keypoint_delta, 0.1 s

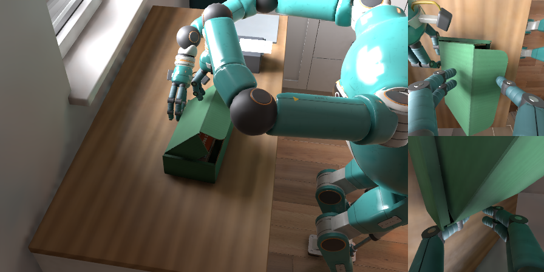R -92 894 981, -16 71 -68, -18 -70 -69, 22, tips 0 -20 145, 12 19 146, -12 19 147. L 26 780 936, 1 100 -1, 97 -1 -24, 72, tips 0 46 145, 12 -43 147, -12 -43 146. Base. Camera 951, -1 71 71, 100 1 0

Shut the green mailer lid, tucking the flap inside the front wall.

R500500500501503503499497497t500500500i500500500m500500500 L505515498489506503481494505t500503500i500500500m500499499 B500500500
